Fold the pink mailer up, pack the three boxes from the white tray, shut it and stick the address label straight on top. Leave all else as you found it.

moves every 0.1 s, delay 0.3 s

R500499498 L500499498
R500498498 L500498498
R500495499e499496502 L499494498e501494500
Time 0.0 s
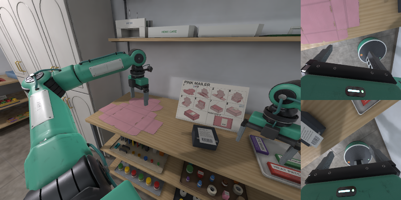C527 R597583321500600501564501423110e628542233 L487567386500600501564500423110e403535351 E550527

R500490499e499492502 L499490499e501490501
R499486498e499487502 L499486499e501485501
R500483498e499484501 L500482498e501481501
R500478499e499480501 L500478498e501477500
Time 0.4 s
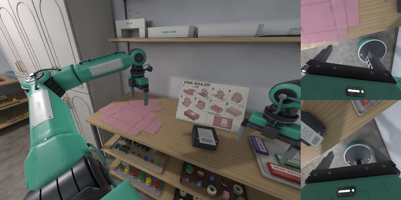C527 R597582321500600501564501423110e628543233 L486567385500600500564500423110e403535351 E550527

R500474499e499478502 L500474498e502474500
R499471498e498476502 L499471498e502472499
R500475498e499478501 L499474498e502475499
R500479498e499481502 L500479498e501479500
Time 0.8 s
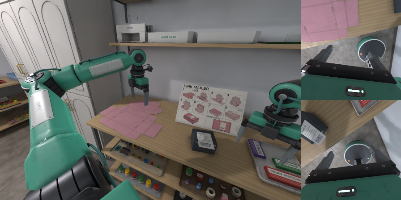C527 R597582321500600501564501423110e628543233 L487566386500600500564500423110e403536351 E550527

R500480499e499482502 L500480499e501479501
R500479499e499481502 L500479499e501478501
R500478498e499480501 L499478498e501477500
R500481498e500481501 L499480498e501479500
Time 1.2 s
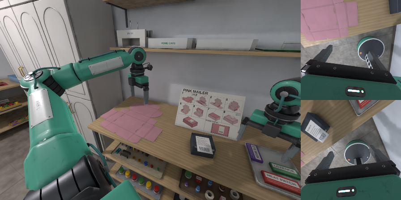C527 R597581320500600501564501423110e627542233 L487565385500600500564500423110e403534351 E550527

R500480498e499481502 L500479498e501479501
R500477499e499480502 L500477498e502477501
R500478499e499480502 L499478498e501477500
R499480498e499480502 L499479498e501478500
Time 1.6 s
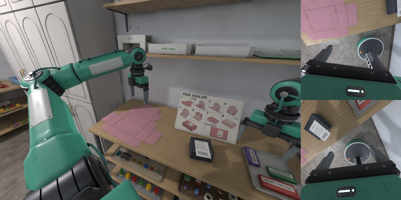C527 R597581320500600501564501423110e627543233 L486565386500600500564500423110e403534351 E550527

R499480498e499481501 L500480498e501479501
R500478498e499480502 L500478498e502477501
R500477498e499479502 L500477498e501476500
R500478498e499480502 L499478498e501477500
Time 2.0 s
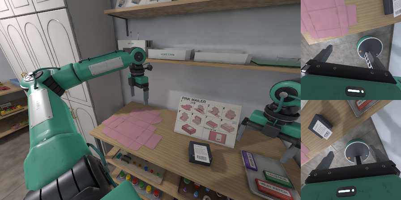C527 R597581320500600501564501423110e627543233 L486565385500600500564500423110e403534351 E550527

R500478498e499481502 L499478498e501478500
R500480498e499481502 L500479498e502478501
R500479499e499480502 L500479498e502478501
R500479498e499480502 L499479498e501478501
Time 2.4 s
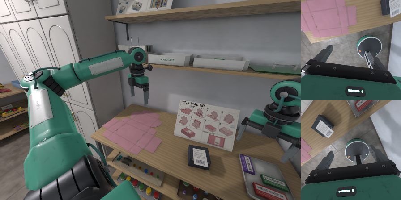C527 R597581320500600501564501423110e627543233 L486565385500600500564500423110e403534351 E550527

R500477498e499479502 L499477498e501476500
R499477498e499479502 L499477498e502476500
R499478498e499480502 L500478498e502477500
R500480498e499481502 L500479498e502478501
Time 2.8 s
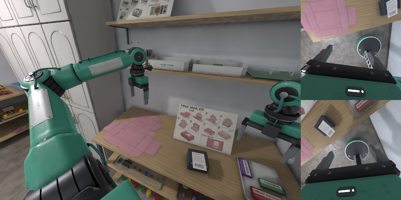C527 R597581320500600501564500423110e627543233 L486565385500600500564500423110e403535351 E550527

R500479498e499481502 L500479498e501478501
R500480498e499481502 L499480498e501478501
R500483498e500482502 L499483498e501481501
R500488498e500487502 L499487498e501485502
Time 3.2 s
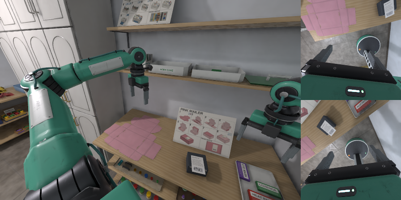C527 R597581320500600501564501423110e627543233 L487565385500600500564500423110e403535351 E550527

R500492498e499493503 L500492498
Re499498502 L500496498
hold
hold
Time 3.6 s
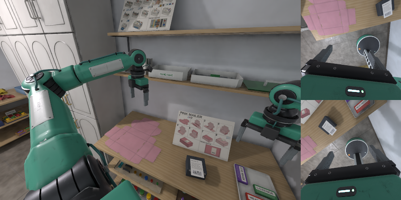C527 R597583320500600501564500423110e628543233 L486567386500600500564500423110e403536351 E550527

hold
hold
B501505503
B502512507
R498499501 B503521511
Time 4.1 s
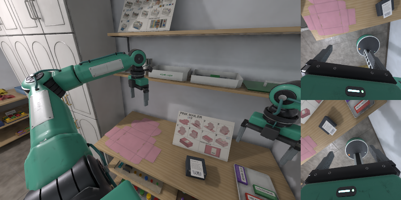C527 R597583320500600501564501423110e628543233 L487567385500600500564500423110e403535351 E550527

B504529515
B505537519
B506543523
B507549526
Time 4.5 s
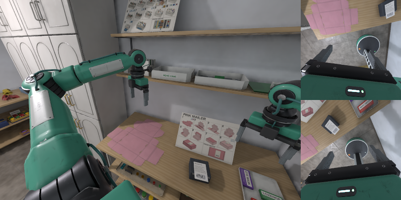C527 R597583321500600501564501423110e627543232 L486567386500600501564501423110e403535351 E550527

B508554529
B508558531
B508560532
B508563533
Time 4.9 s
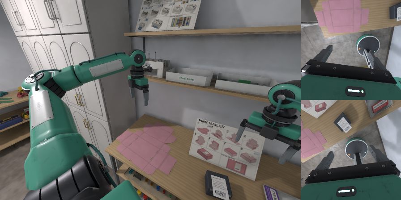C527 R597583321500600501564501423110e629543230 L486567386500600500564500423110e405535350 E550527

B508564534
B508564534
B508561533
B507559532
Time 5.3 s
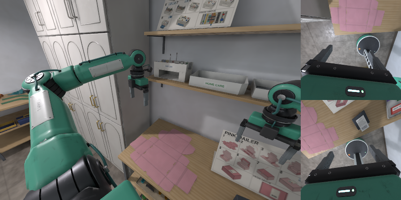C527 R597583321500600501564501423110e629543228 L486567386500600500564500423110e406535349 E550527

B507555530
B507551527
B507545524
B505539521
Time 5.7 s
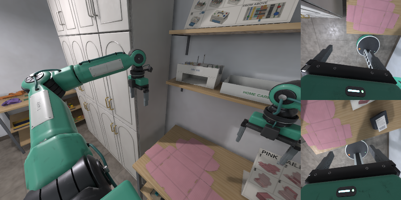C527 R597583320500600500564500423110e630543228 L487567385500600500564500423110e406535349 E550527

B504531517
B504523513
B503515508
R502499496 B501508504
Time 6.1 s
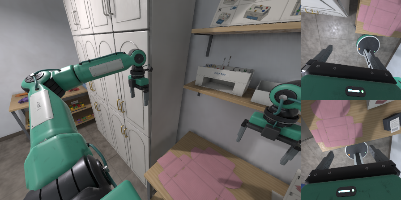C527 R597583320500600500564500423110e629543229 L487567385500600500564500423110e405535349 E550527

hold
hold
hold
hold
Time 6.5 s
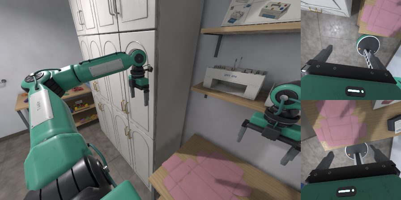C527 R598583320500600500564500423110e628543231 L487567385500600500564500423110e403534350 E550527

hold
hold
hold
hold
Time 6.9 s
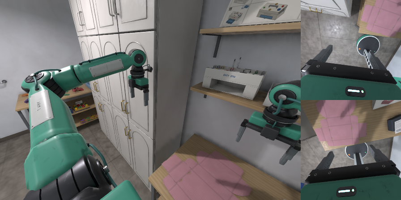C527 R597583320500600501564501423110e628543233 L486567386500600500564500423110e402535351 E550527

hold
hold
L499501500
L498508502500499500500
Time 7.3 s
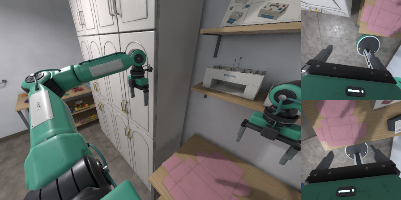C527 R597583320500600501564501423110e628543233 L487567385500600500564500423110e403535351 E550527

L497518506499497499500
L497528509499496499500
L497539512499495499500e499526506
L499551513498494500500e501534508
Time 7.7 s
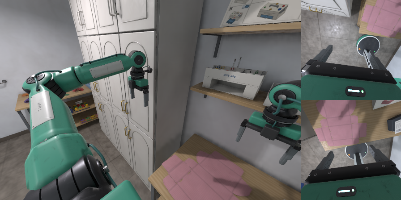C527 R597583320500600501564501423110e628543233 L486570387500600500565500424110e402536351 E550527

L502560511498494500500e503541509
L506569508498495500500e508547511
L512575503498497501500e512552511
L519580496498498501500
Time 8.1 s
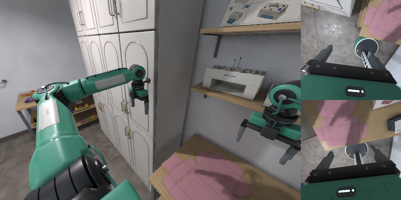C527 R597583320500600501564501423110e628543233 L486589393502600497571497430110e402549354 E550527

L529578489499500501500e524562510
L535578482500502501500e529560508
L541572476501505501500e532555506
L544565472502506500500e536549505
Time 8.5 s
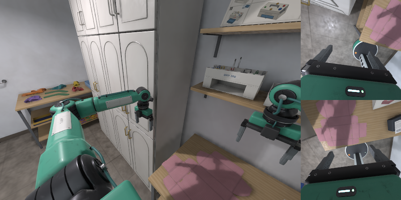C527 R597583320500600501564501423110e628543233 L493622394501600494574495433110e407569358 E550527

L545557469502507500500e537544503
L543548467503508500500e537537502
L540539468503508499500e534530501
L535530471503507498500e530525500
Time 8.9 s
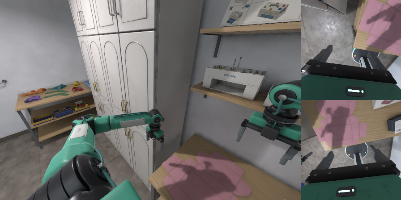C527 R597583320500600501564501423110e628543233 L510652384499600494569497428110e419592361 E550527

L528522476503506499500e525519499
L520514482502504499500e519513499
L511507489501503499500e512507500
L504502495
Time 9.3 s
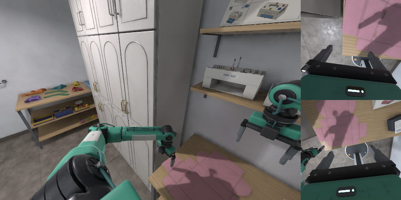C527 R597583320500600501564501423110e627543233 L527669372499600499561499421110e433606361 E550527

hold
hold
hold
hold
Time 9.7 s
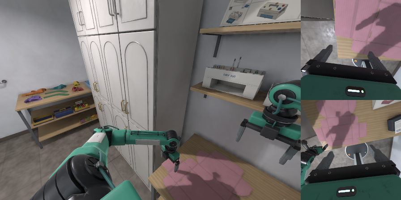C527 R597583320500600501564501423110e627543233 L531672368500600500558500419110e438609361 E550527

hold
L499498498
L499498497
hold
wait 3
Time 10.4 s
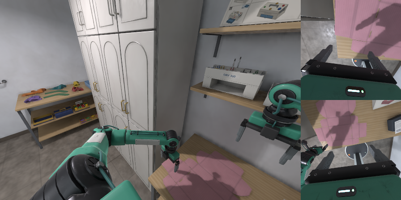C527 R597583320500600501564501423110e627543233 L531672368500600500558500419110e438609361 E550527

R497500499501501501500
R493502500501502504500
R488505501502504506500e500504502
R483507503503506509500e501506501
R477507504504508512500e502510500
R472508505504510516500e502513501
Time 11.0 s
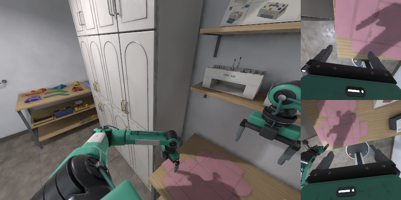C527 R596583321497600501563503422110e628544233 L531672368500600500558500419110e438609361 E550527

R468507507503512519500e502516501
R464505508502515522500e502516501
R459502507501517525500e503518499
R457498507500520528500e504520497
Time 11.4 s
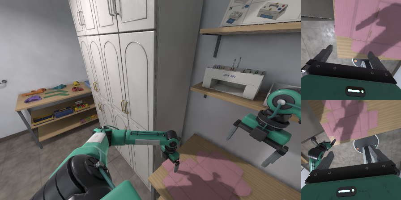C527 R586587323481598507552516416110e628547232 L531672368500600500558500419110e438609361 E550527

R456494508497522531500e504522496
R458488509494524535500e503526498
R460482511490526538500e503528496
R465478512486527541500e503528494
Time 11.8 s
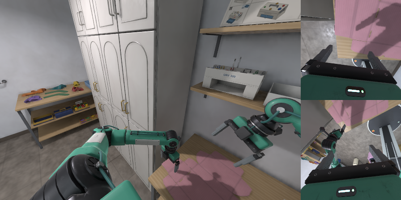C527 R570588328451585518520531407110e630554231 L531672368500600500558500419110e438609361 E550527

R472474513482527544500e502530494
R482472515478528547500e502530493
R493472517474528549500e501532492
R503476519471527551500e500534491
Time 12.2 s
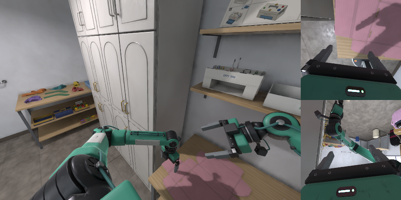C527 R553582333422553532471515406110e631564229 L531672368500600500558500419110e438609361 E550527

R514482520468526553500e499532491
R524492521466525554500
R532503521464524555500
R538515519464523556500
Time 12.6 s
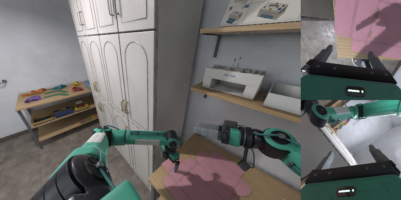C527 R549571341417509556448450431110e632576226 L531672368500600500558500419110e438609361 E550527

R543528515465524555500
R546541511466525553500e493534488
R546551506468525550500e492531489
R545559499469526547500e491530489
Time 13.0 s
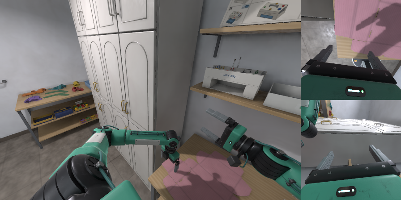C527 R562572350446488583498401484110e632588221 L531672368500600500558500419110e438609361 E550527

R542565491470528544500e491528489
R537570483471528540500e490527490
R531571476472528536500e490525490
R525570469473528533500e489523491
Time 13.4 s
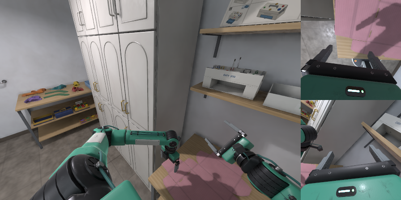C527 R582594354485506599568429515110e629602215 L531672368500600500558500419110e438609361 E550527

R518567462473528530500e489522491
R511563456474527528500e489521491
R505558453475525524500
R500552451475524521500
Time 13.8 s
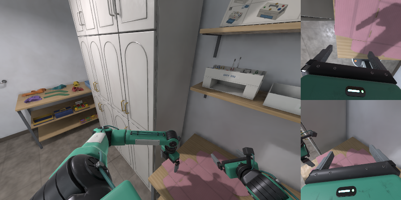C527 R595624344511545589598482498110e624613210 L531672368500600500558500419110e438609361 E550527

R496546450476522519500
R493538451477520516500
R492532452478518513500
R491526456480516511500
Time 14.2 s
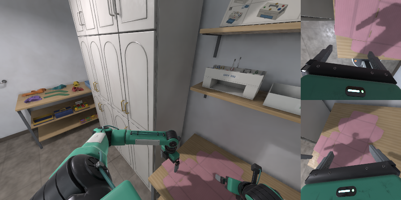C527 R598650325516579559591511461110e620622205 L531672368500600500558500419110e438609361 E550527

R491520459482514509500
R491516464484512507500
R492512469486510506500
R493508473489508504500
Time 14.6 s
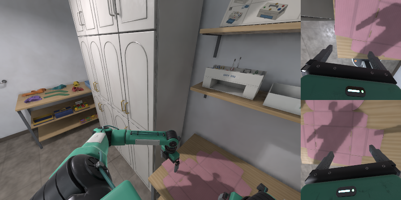C527 R594665305509596528574513434110e616628201 L531672368500600500558500419110e438609361 E550527

R494505479491506503500
R496504484493504502500
R497502490496502502500
hold
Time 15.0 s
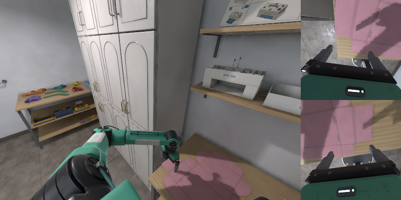C527 R591671292502600507562504421110e614631199 L531672368500600500558500419110e438609361 E550527

hold
hold
hold
R500499498
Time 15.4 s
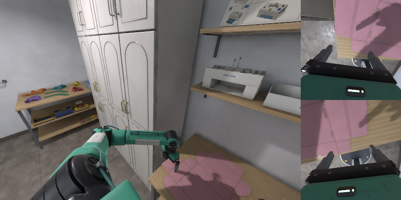C527 R589672287500600500558500419110e613632198 L531672368500600500558500419110e438609361 E550527

hold
R500499498
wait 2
E496502
E477512
E446528
E411546
E384561
E372567
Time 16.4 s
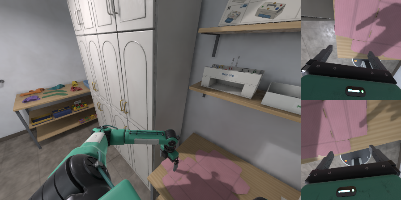C528 R588672289500600500560500420110e614632201 L528671369500600500560500420110e435609360 E549528

E376565
E396554
E430537
hold
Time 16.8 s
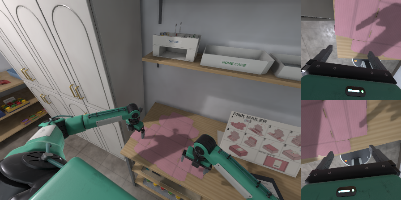C540 R554667322500600500588500453110e614627252 L466667370500600500588500452110e386604323 E524541

hold
hold
hold
hold
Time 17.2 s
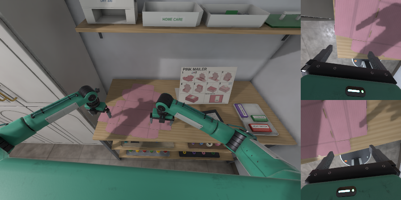C551 R517663338500600500599500487110e599623294 L418663351500600500599500487110e360600279 E503552

hold
R502510496500500499460 L499509496500500501460
R503521493500500498460 L498520493500500502460
R503526491500500498460 L498526492500500502460
R503525491500500499460 L497525493501500502460
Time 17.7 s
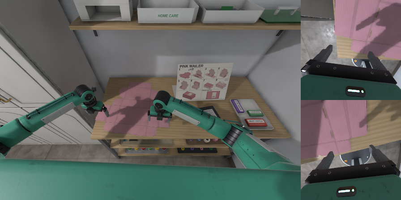C552 R516663339500600500599500489110e597623296 L416663350500600500599500488110e359600276 E502552

R504526491500501499460 L497525492501500501460
R504526491500501498461 L497524492501500501461
R503525492 L497524492500500502500
R502524493500500499500 L498523494500500502500
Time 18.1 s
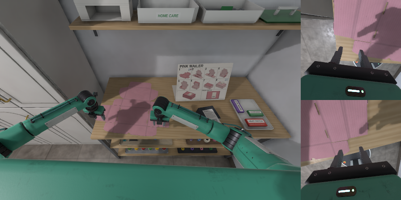C552 R517673336502600500599498489039e598626293 L415673347497600500599502488039e360603274 E502552

R502522494 L499521495
R501518496500500499500 L501518497
R500516498 L502515498
R500514499 L502513498
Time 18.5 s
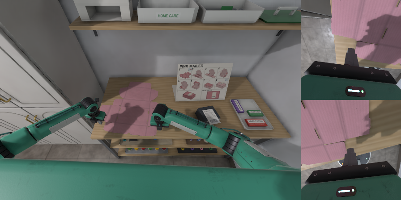C552 R518684333505600499599495488000e597629289 L413684345495600500599505488000e362606272 E502552

R500508499 L501508498
hold
hold
R497504499 L504504498
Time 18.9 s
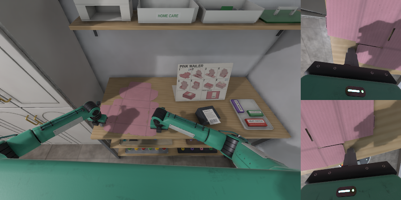C552 R518691332506600499599494488000e596631287 L414690344495600501599505489000e363609272 E502552

R494504499 L507502498
R492503499 L509501498
R490500499 L510498498
R491485499500499504500 L508483498500501498500
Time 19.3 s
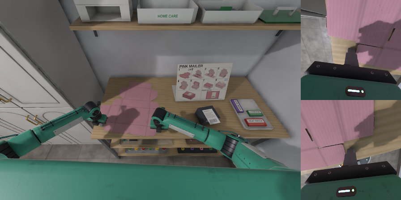C552 R517691333506600499599494488000e595631288 L413691345495600501599505489000e363609273 E502552

R493469500500499505500 L505467499500500496500
R488464500501500504500 L513464497
R487474500 L515474496500500498500
R504498498500500504500 L498499499499500497500
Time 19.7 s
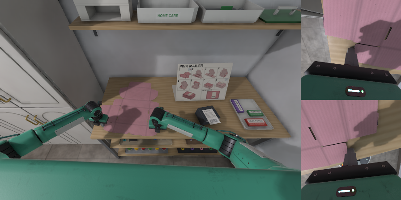C552 R515689332505600499599495488000e594631288 L416688344495600500599505488000e363609272 E502552

R522521497500500505500 L479521503499500495500
R521531497e518502487 L481530501500500498500
R507527498501500499500 L495526499
R495514500501500501500 L506514499500500499500
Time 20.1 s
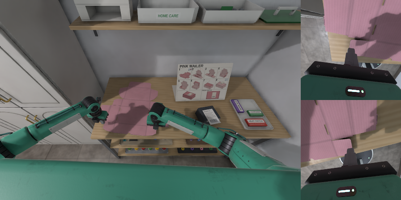C552 R513680333500600500599500488000e595630289 L418680344500600500599500488000e362606272 E502552

R490500500501500504500 L510500499500500496500
R490484501501500507500 L511484498500500494500e496493501
R490473500501500508500 L512472497499500493500
R485468501501500510500 L518468497499500490500
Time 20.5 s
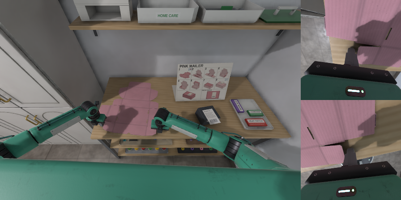C552 R517691332498600500599502488000e598631285 L414690344503600499599497488000e362608271 E502552

R478472501501500513500 L524472496498500488500
R468483503502500514500 L533483495498500486500
R461495504502500513500 L540494495499500486500
R459505504501500510500 L542506494499500490500
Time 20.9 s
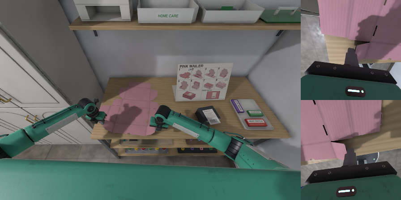C552 R511682333487599502598513488000e599631285 L420681343514599499598486488000e360605270 E502552

R462513504501500507500 L540513494499500494500
R472519502 L531518495
R482521501e483504502 L521520496500500499500
R486518500 L516518497
